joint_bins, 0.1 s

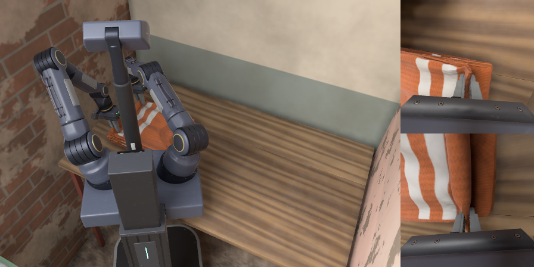R joints -30 81 -18 42 -8 79 61, 581 13 83, -13 -21 -97, 53 81 -25, 9. L joints 1 41 4 112 -18 36 -13, 395 134 82, -13 -21 -97, 52 82 -24, 9. Torso joints 585. Base. Camera -918 -135 1340, 70 -7 -71, -11 -99 0

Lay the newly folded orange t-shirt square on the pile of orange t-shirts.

128 127 128 129 128 126 128 14 127 128 127 128 127 128 129 12 128 128 128 128
